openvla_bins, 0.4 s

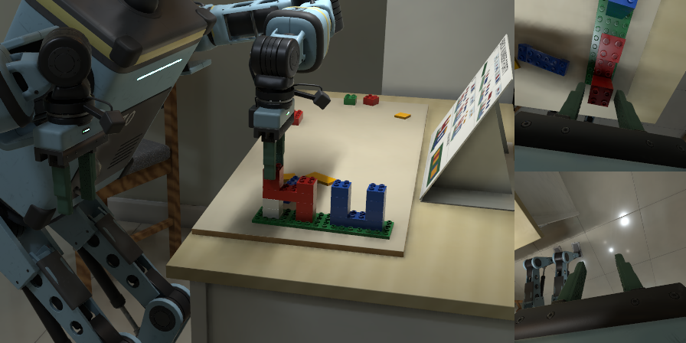R -260 39 1183, -1 93 37, -39 34 -86, 46. L 31 -7 1515, -1 93 36, -28 35 -89, 46. Base. Camera 1436, 0 -93 -36

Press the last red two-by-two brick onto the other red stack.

128 128 128 128 128 128 107 131 110 127 128 127 128 107 128 128 128
